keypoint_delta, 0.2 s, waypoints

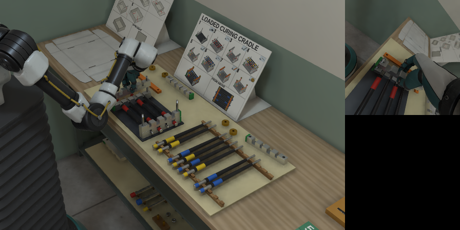R -174 1049 1610, -1 100 0, -59 -1 81, 15, tips 15 31 124, 23 61 125, 6 61 125, -10 43 56, -22 42 51. Base. Camera 1138, 0 59 81, 100 0 0

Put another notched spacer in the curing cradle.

R500517501492499510509500486t501521493i499490497m499491496r500499500l500500500 B500500500
